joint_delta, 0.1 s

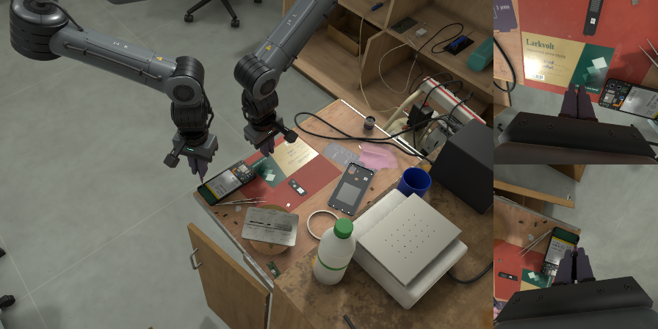R joints 93 3 -112 78 -69 7 20, 496 7 836, 1 0 -100, -56 -83 0, 11. L joints 95 27 -123 98 -67 1 4, 454 199 797, -5 13 -99, 41 -90 -14, 7. Torso joints 373. Camera 1137 -33 1696, -58 15 -80, 26 97 -1

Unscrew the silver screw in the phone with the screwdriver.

R500498500496498503498489 L500500500500500500500502
